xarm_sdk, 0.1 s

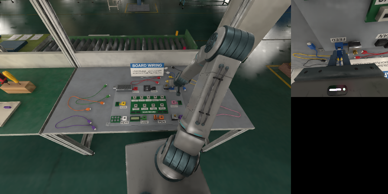R 576 -184 51, 52 -8 -85, 14 99 -1, 16. Base. Camera -3 138 709, 60 -10 -79, -16 -99 0
arm.set_servo_cartesian([576.2, -183.8, 50.8, -179.6, 32.0, 172.4])
arm.set_gripper_position(127)
base.move(0.0, 0.0, 0.0)

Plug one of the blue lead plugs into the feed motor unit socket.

arm.set_servo_cartesian([576.9, -183.4, 45.5, -179.6, 32.1, 172.4])
arm.set_gripper_position(1)
